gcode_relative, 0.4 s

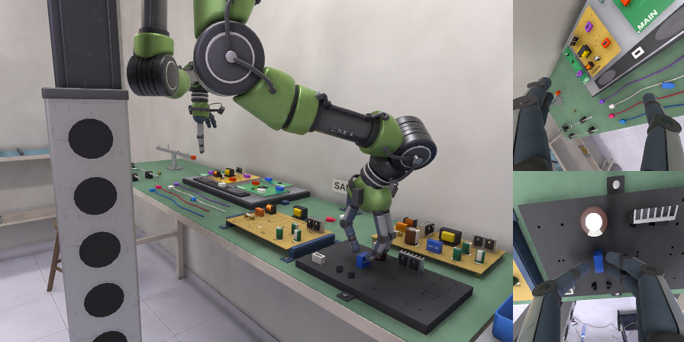R 364 -245 54, 0 0 -100, 18 -98 0, 22, tips 0 -20 146, 12 19 146, -12 19 147. L 295 491 222, 33 43 -84, -52 -66 -55, 126, tips 0 75 145, 12 -74 147, -12 -74 147. Base. Camera -141 -709 342, 47 86 -19, 88 -47 1

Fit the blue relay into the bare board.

T1 G91 G1 X-0.1 Y0.7 Z-5.8 A0.0 B0.0 C0.0 S22.3
